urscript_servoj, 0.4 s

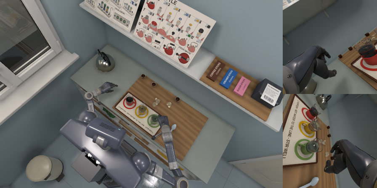R joints 73 74 -89 122 64 -48 -15, 462 -167 983, 43 -5 -90, 49 85 18, 17, tips 17 24 107, 17 69 108, 6 43 74, -10 40 66, -21 39 60. L joints 87 7 -36 107 79 -74 -64, 455 342 952, 66 -24 -71, -66 24 -71, 32, tips 15 -14 125, 15 -79 126, 6 -44 74, -10 -40 66, -22 -39 60. Torso joints 567. Base. Camera -5 -210 2347, 37 22 -91, 60 -80 5
servoj([1.2813, 1.2845, -1.5593, 2.1349, 1.1223, -0.8378, -0.2564]) # right
rq_move(210) # right
set_thumb([0.017, 0.024, 0.107]) # right
set_index([0.017, 0.069, 0.108]) # right
set_middle([0.006, 0.043, 0.074]) # right
set_ring([-0.010, 0.040, 0.066]) # right
set_little([-0.021, 0.039, 0.060]) # right
servoj([1.5189, 0.1153, -0.6311, 1.8633, 1.3726, -1.2981, -1.1254]) # left
rq_move(169) # left
set_thumb([0.015, -0.014, 0.125]) # left
set_index([0.015, -0.079, 0.126]) # left
set_middle([0.006, -0.044, 0.074]) # left
set_ring([-0.010, -0.040, 0.066]) # left
set_little([-0.022, -0.039, 0.060]) # left
set_torso([0.567])
set_base([0.000, 0.000, 0.0000])

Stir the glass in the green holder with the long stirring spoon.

servoj([1.5040, 1.2787, -1.6781, 1.9683, 1.6336, -0.7429, -1.2734]) # right
rq_move(215) # right
set_index([0.017, 0.066, 0.107]) # right
set_middle([0.006, 0.044, 0.075]) # right
set_little([-0.021, 0.039, 0.059]) # right
servoj([1.5183, 0.1137, -0.6318, 1.8615, 1.3708, -1.2965, -1.1281]) # left
rq_move(170) # left
set_index([0.015, -0.080, 0.126]) # left
set_middle([0.006, -0.044, 0.073]) # left
set_ring([-0.010, -0.041, 0.065]) # left
set_little([-0.021, -0.039, 0.060]) # left
set_torso([0.568])
set_base([0.000, 0.000, 0.0002])
